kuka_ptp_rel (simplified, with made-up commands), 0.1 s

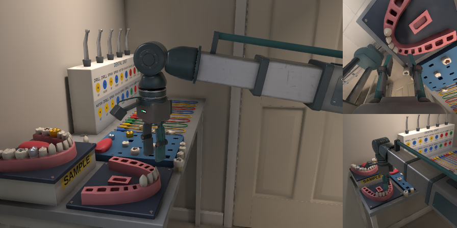R joints -6 99 101 106 0 -99 -48, 706 63 948, 0 0 -100, 80 -60 0, 34. Torso joints 584. Base. Camera 538 674 1241, 19 -94 -30, -98 -20 -1

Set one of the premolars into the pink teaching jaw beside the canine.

PTP_REL {A1 2.35, A2 0.05, A3 -2.7, A4 -2.7, A5 0.12, A6 -0.04, A7 -7.83}
